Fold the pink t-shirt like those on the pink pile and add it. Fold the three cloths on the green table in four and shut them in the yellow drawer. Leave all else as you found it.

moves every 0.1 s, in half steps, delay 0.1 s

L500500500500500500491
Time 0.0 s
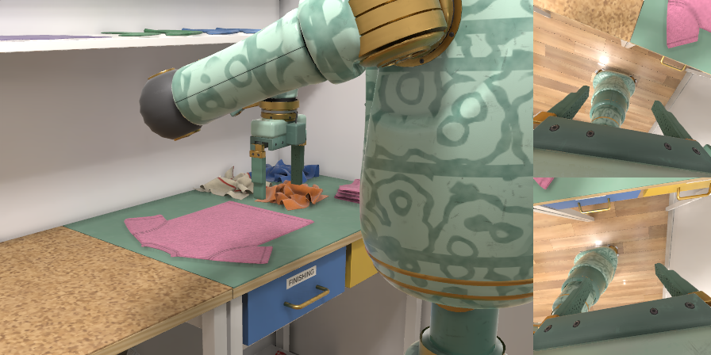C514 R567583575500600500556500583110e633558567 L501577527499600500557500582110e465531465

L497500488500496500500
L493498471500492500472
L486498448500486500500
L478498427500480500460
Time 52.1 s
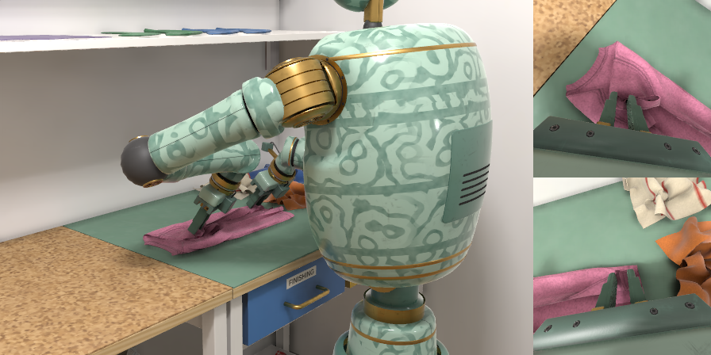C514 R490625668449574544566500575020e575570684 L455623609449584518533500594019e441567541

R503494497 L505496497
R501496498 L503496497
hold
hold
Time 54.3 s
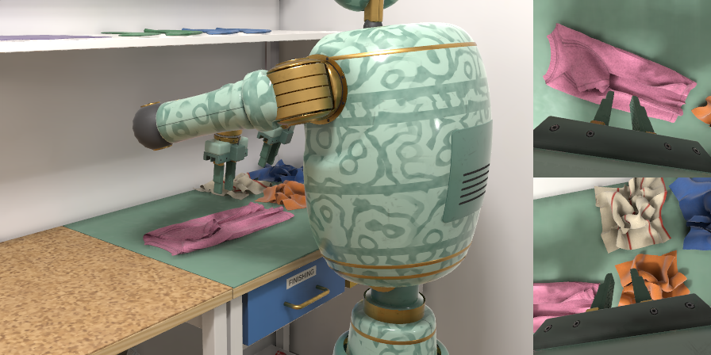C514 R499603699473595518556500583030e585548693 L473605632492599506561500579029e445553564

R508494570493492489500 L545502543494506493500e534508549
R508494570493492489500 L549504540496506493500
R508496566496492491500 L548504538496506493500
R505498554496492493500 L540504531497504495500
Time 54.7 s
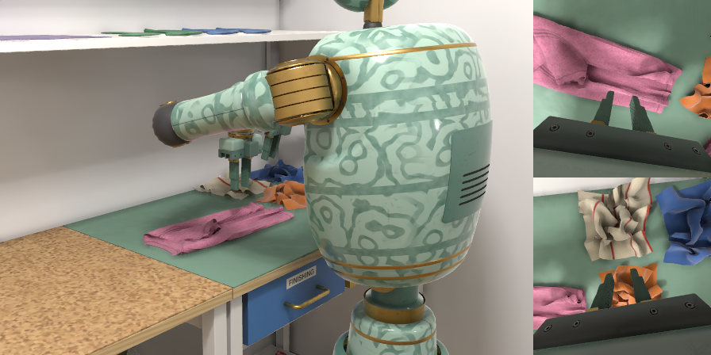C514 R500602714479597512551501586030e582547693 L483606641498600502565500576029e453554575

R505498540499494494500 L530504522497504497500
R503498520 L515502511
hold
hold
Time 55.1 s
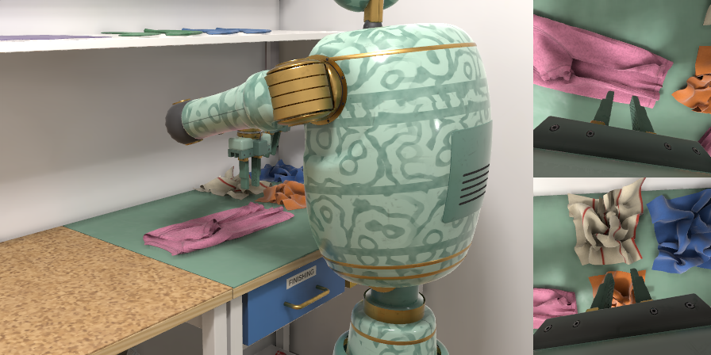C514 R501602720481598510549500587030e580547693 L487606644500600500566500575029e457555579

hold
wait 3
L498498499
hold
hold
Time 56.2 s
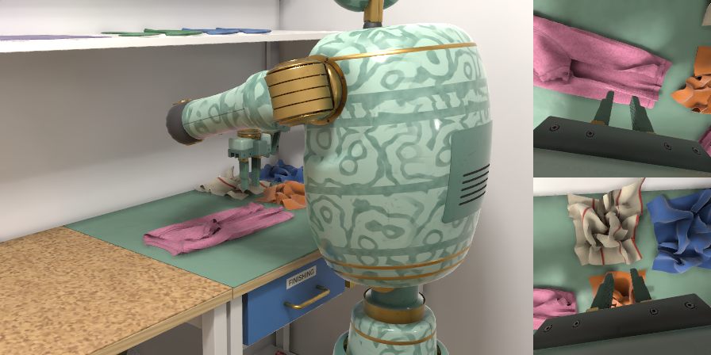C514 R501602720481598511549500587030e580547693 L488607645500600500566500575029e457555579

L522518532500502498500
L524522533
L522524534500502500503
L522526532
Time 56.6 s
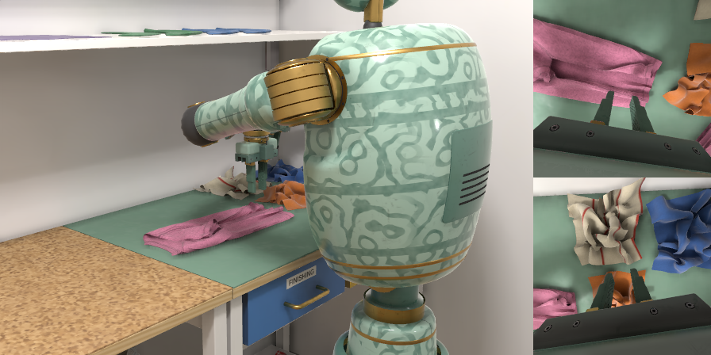C514 R501602720481598511549500587030e580547693 L493612653501600499567500574032e466557586

L522530530
L519534526502502500500
L514536523
L513540520502502500500
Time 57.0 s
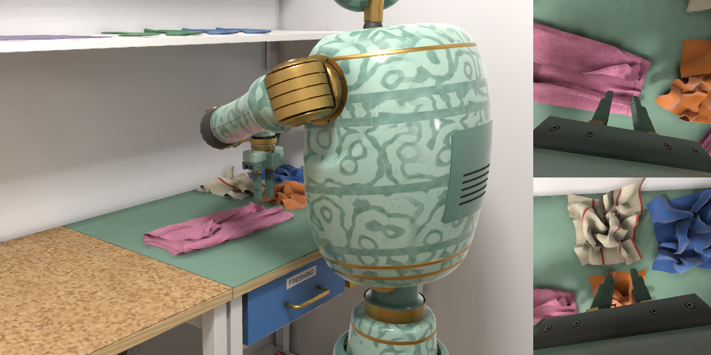C514 R501602720481598511549500587030e580547693 L497620659501600499568500573032e475560590

L510540516
L507534511500502502500
L503524505
L502512501502502500500
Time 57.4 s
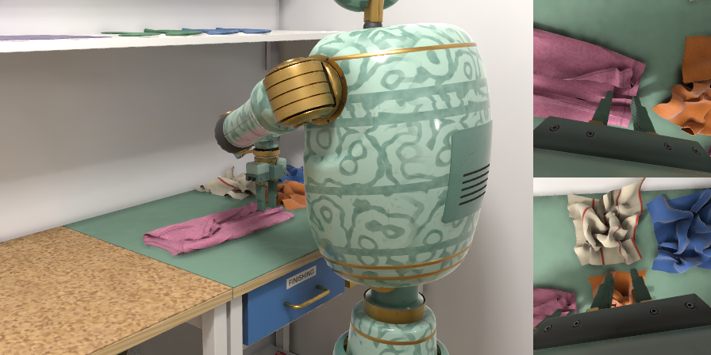C514 R501602720481598511549500587030e580547693 L498627662500600499569500572032e482563592

R500498498 L500502500502502500497
L500498500500500500509
L500498500
hold
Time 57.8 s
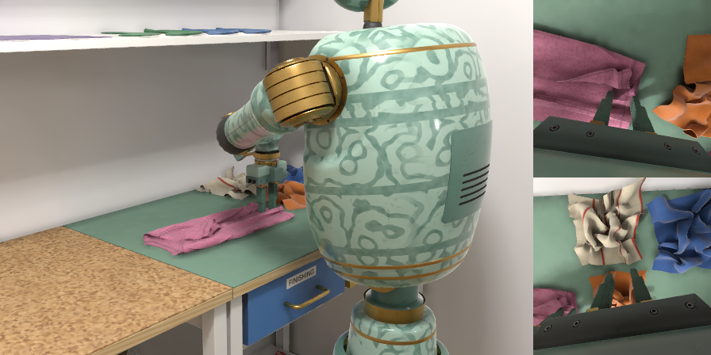C514 R501602720481598511549500587030e580547693 L498628662500600500569500572031e482563592

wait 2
L500500498
L500502498
L501504498
L502506500
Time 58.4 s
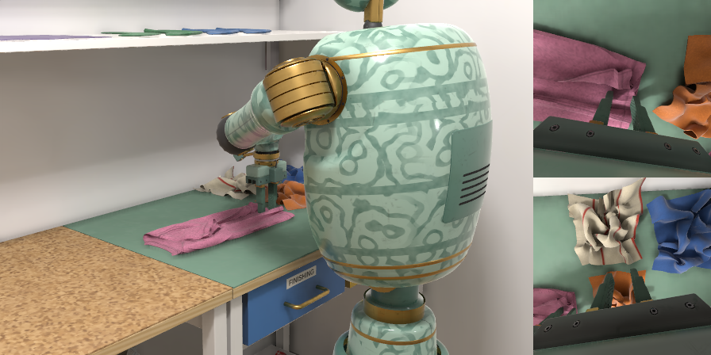C514 R501602720481598511549500587030e580547693 L498628662500600500569500572031e482563592

L502506500
L500504500
L500504500
L500506498
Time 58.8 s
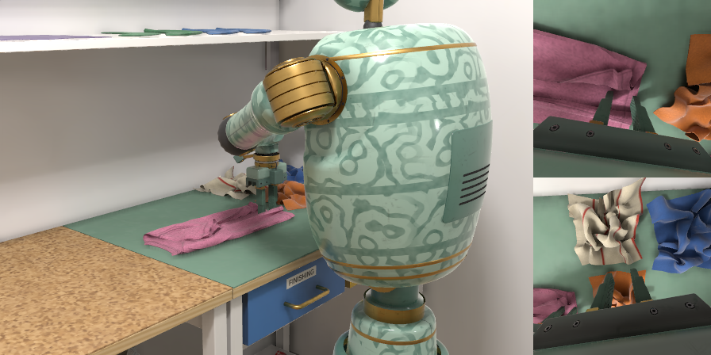C514 R501602720481598511549500587030e580547693 L498629662500600500569500572031e483564592

hold
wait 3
L500506498500500500495
hold
L497504497500500500490
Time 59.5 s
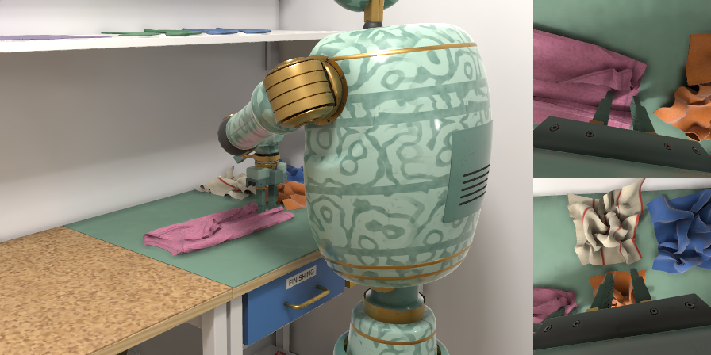C514 R501602720481598511549500587030e580547693 L498629662500600500569500572026e482564592

L497504495
L494506493500500500495
L494506493
L494504493500500500495
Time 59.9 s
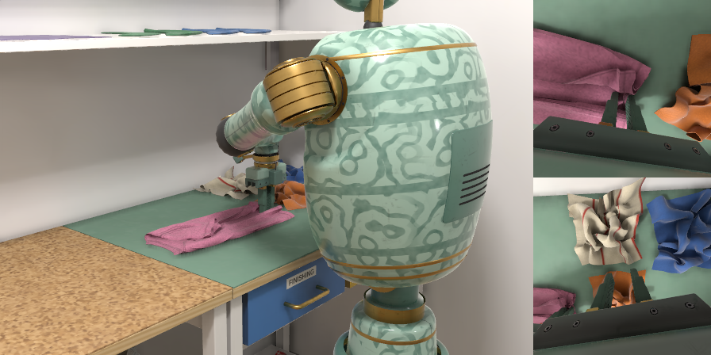C514 R501602720481598511549500587030e580547693 L497629661501600500570499572015e481564591

L494506493
L496506493498500500495
L496506493498500500495
L497506495
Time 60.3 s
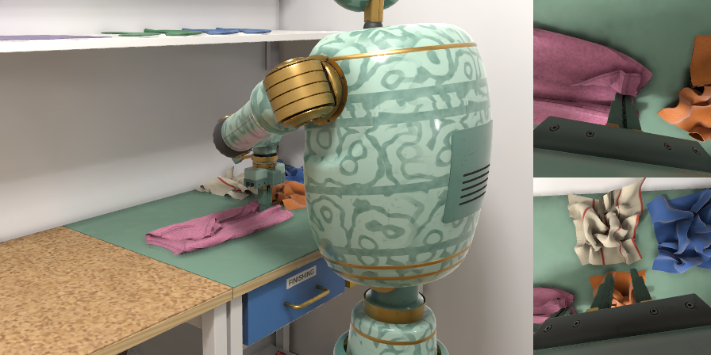C514 R501602720481598511549500587030e580547693 L497629661501600500570500572003e480564591

hold
L497504497
hold
hold
L495496495500500500500
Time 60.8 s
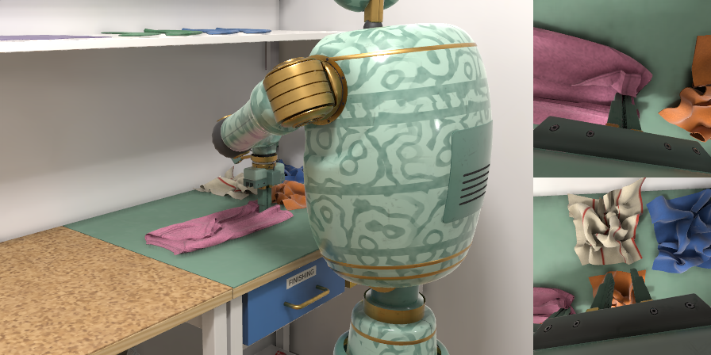C514 R501602720481598511549500587030e580547693 L497629660501600500570500572003e479564590

L489490488502500500500
L484482483503500497500
L481472480503500497500
L480468478503500497500
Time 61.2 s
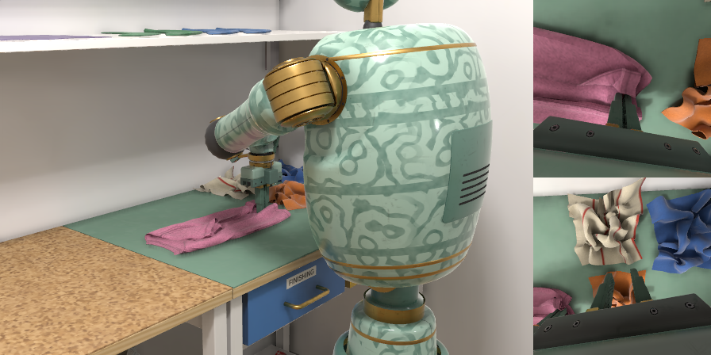C514 R501602720481598511549500587030e580547693 L494627658501600501570498572003e475565588

L482468477503500497500
L482470477503498497500
L480470478503500497500
L480470478503500497500
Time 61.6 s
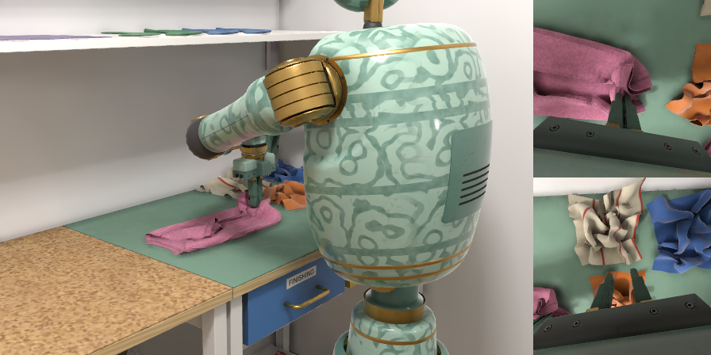C514 R501602720481598511549500587030e580547693 L490620653504600505569494572003e463563581

L480470478503500495500
L480470478503500495500
L480470478505500495500
L480470478505500495500
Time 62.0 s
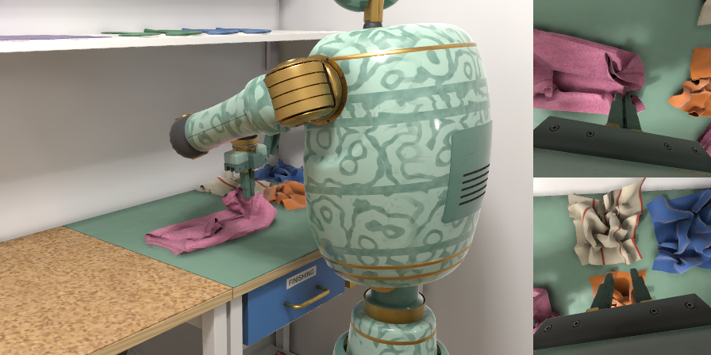C514 R501602720481598511549500587030e580547693 L485613648507599508569490572003e456561575

L480470478505500497500
L486476483503500497500
L491484488
L494492493
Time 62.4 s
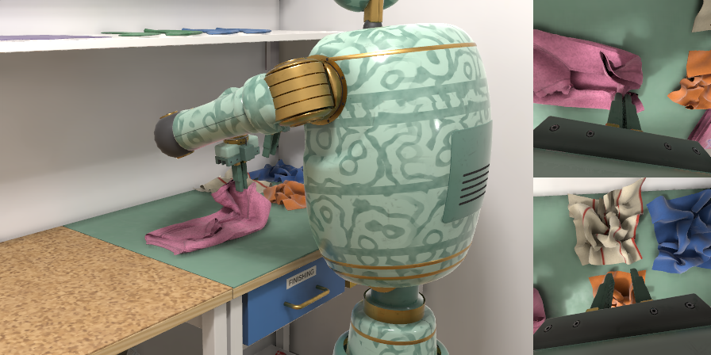C514 R501602720481598511549500587030e580547693 L481608644509599512569485571003e451559570

hold
hold
hold
hold
hold
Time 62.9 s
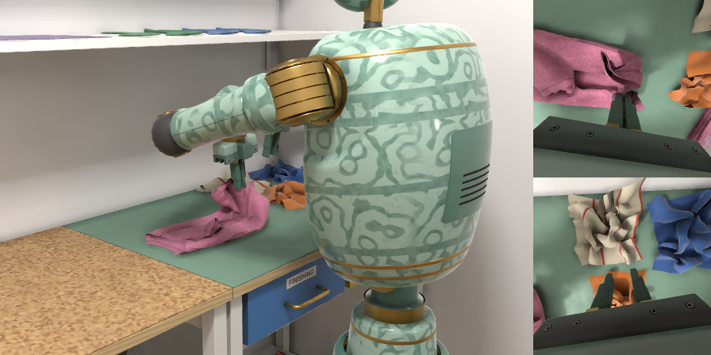C514 R501602720481598511549500587030e580547693 L481607644510599511569485571003e451559570

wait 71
L499492494501500498500
L493484489503500497500
L486478483505500497500
L481474480505500497500
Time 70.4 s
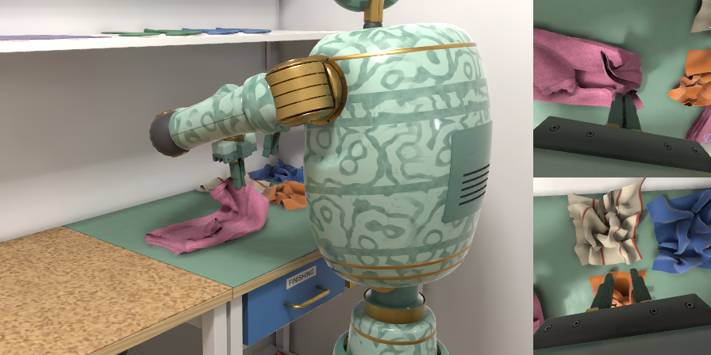C514 R501602720481598511549500587030e580547693 L480605642511599513568483571003e448558567

L478474476505500495500
L477476475505500495500
L475480473505500495500
L475484473507502494500
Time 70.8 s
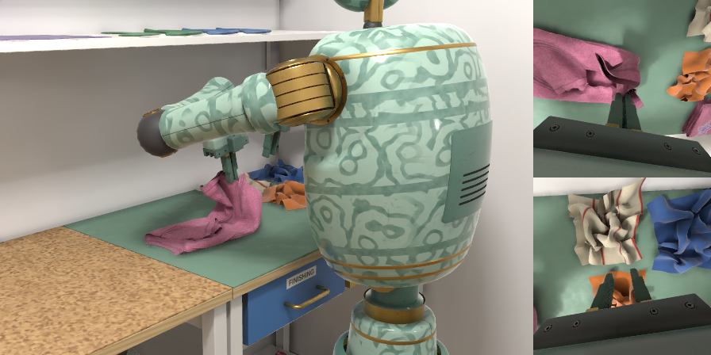C514 R501602720481598511549500587030e580547693 L475600637514597517568478570003e443557559

L475492471507502494500
L475500471505500495500
L473504472506500492500
L473508472506500492500
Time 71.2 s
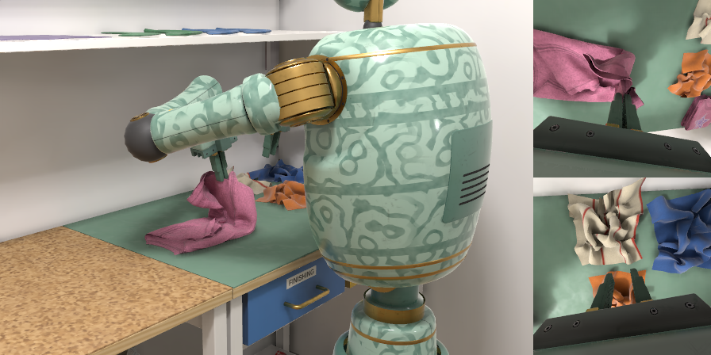C514 R501602720481598511549500587030e580547693 L469599631519596522567471569003e440559549

L473510472507500494500
L475512471507500494500
L475514471505500495500e500522457
L475516473505500495500
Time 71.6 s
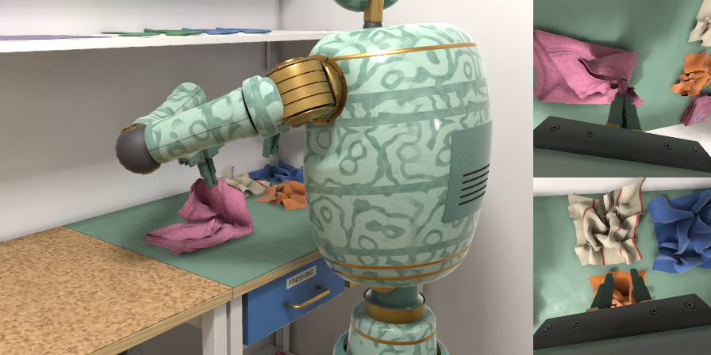C514 R501602720481598511549500587030e580547693 L464601626523594526566465567003e439562541

L476516475507500494500
L475518473507500496500
L477520473505500497500
L477520475505500495500
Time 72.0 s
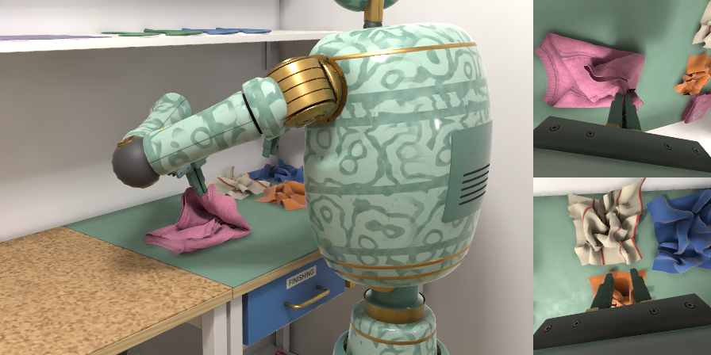C514 R501602720481598511549500587030e580546693 L457605619527591531564459565003e439566530

L478522476505498495500
L478526478505498497500
L478528478505500497500
L480526478505500497500
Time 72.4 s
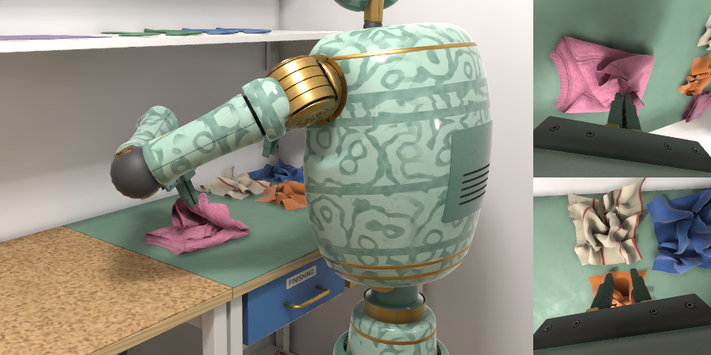C514 R501602720481598511549500587030e580546693 L452611614530589534562455564003e440569523

L483528479505500495500
L483528479
L486524483503500497500
L489516488
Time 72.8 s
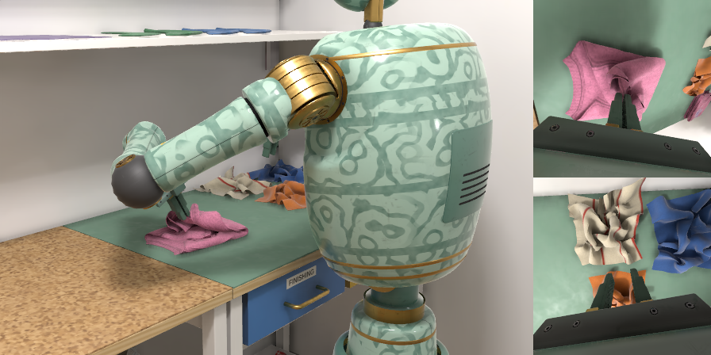C514 R501602720481598511549500587030e580546693 L448617610533587537561451562003e442572518

L495508495
L500502498
hold
hold
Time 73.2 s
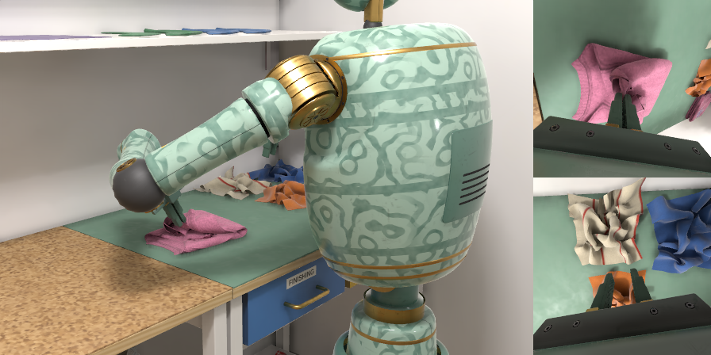C514 R501602720481598511549500587030e580546693 L447618609533586538561450562003e442572517

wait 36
L497500497502500500500
L496500493
L493502489501500498500
L490502486
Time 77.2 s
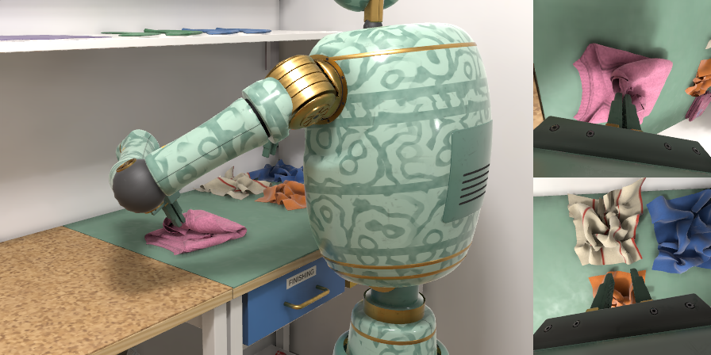C514 R501602720481598511549500587030e580546693 L447619608533586538561449561003e442572516

L488502484502500500500
L488502484502500500500
L491502488501500498500
L496500491
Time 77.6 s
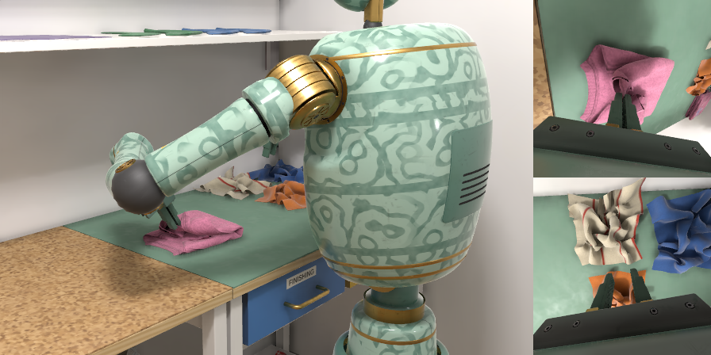C514 R501602720481598511549500587030e580546693 L444619605534585539560448561003e443572513

hold
L500498498
hold
hold
L495500495499500502511
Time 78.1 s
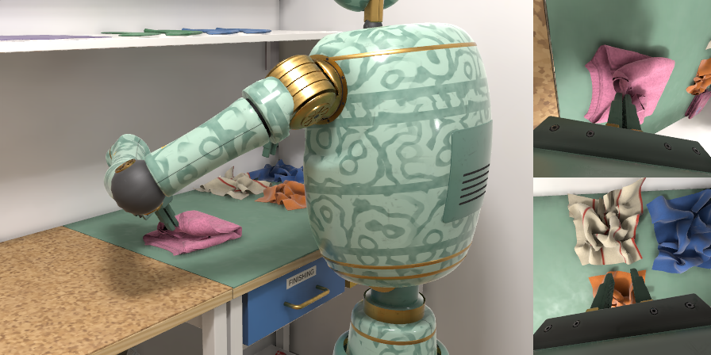C514 R501602720481598511549500587030e580546693 L444619604535585540560447560003e443571512

L489500488497500505520
L485498479494500508500
L483498473490500509504
L483496471488500509500
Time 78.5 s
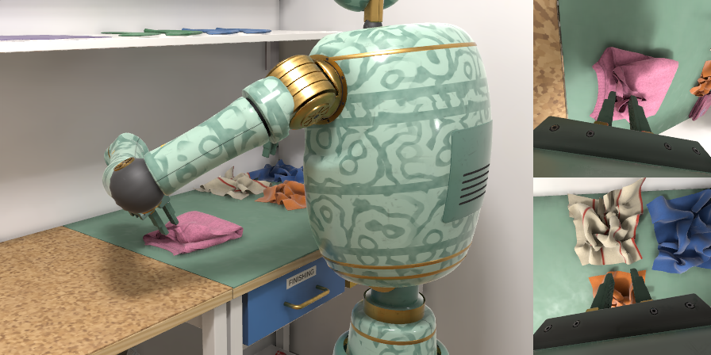C514 R501602720481598511549500587030e580546693 L441619601531588537562452562027e442569511

L483494471488500511508
L489490478487500513500
L497486486485500514505
L499478496484500512500
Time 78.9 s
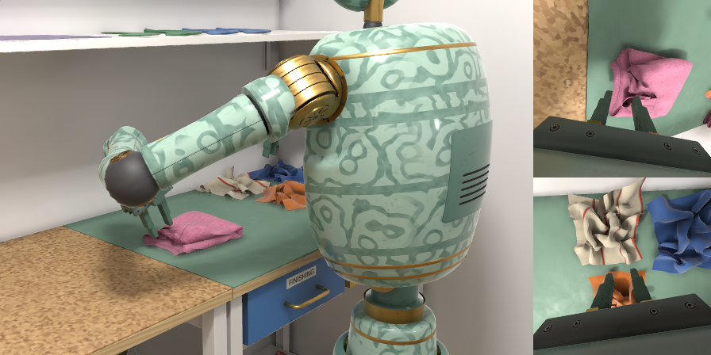C514 R501602720481598511549500587030e580546693 L438618596523593528565464567040e440566510

L502472500486500510504
L504468499490500509500
L504468501492500508504
L504468501491500506500
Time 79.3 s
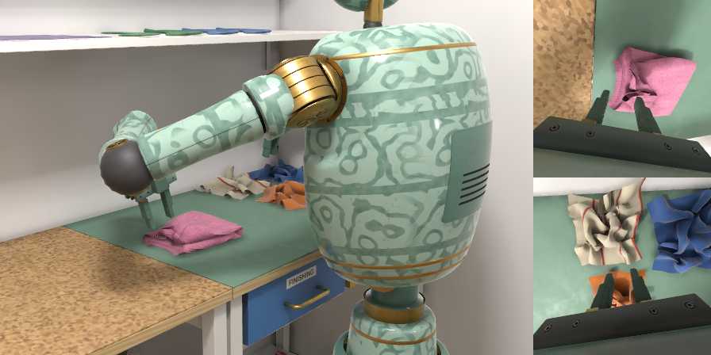C514 R501602720481598511549500587030e580546693 L438612596516597519567475569048e438562514

L505468503491502506500
L502474501493502506500
L502482501497500503500
L502490500
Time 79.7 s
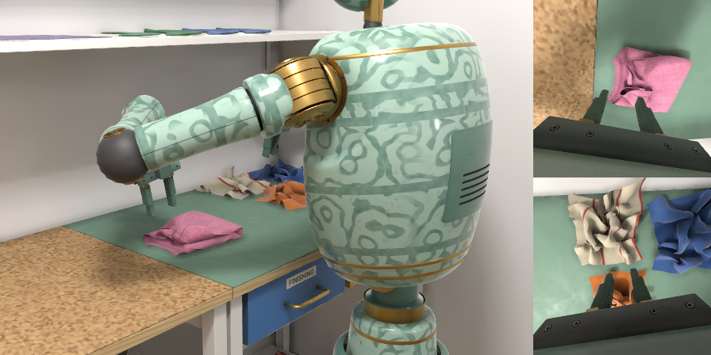C514 R501602720481598511549500587030e580546693 L439606596512598514569482570048e436559516

L502496500498500500503
hold
hold
hold
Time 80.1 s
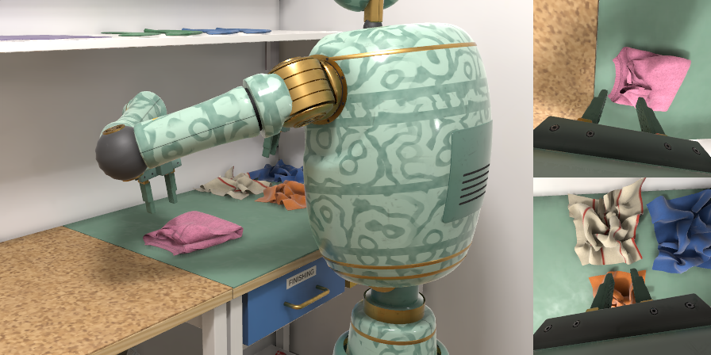C514 R501602720481598511549500587030e580546693 L439605596511599513569483571051e436558517

hold
B497502500
B489508500
B479517501
R502492493500500500500 B471523501
